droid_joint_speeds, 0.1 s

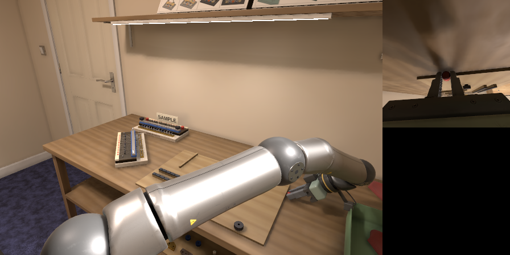R joints 30 75 -1 41 40 88 54, 671 -203 817, 5 71 -70, -100 8 0, 17. Torso joints 487. Base. Camera -75 -264 1343, 77 51 -38, 55 -83 0

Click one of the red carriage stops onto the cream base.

[0.00, -0.06, 0.00, 0.04, 0.00, 0.02, 0.01, 1.00, 0.001, 0.000, 0.000, 0.00]
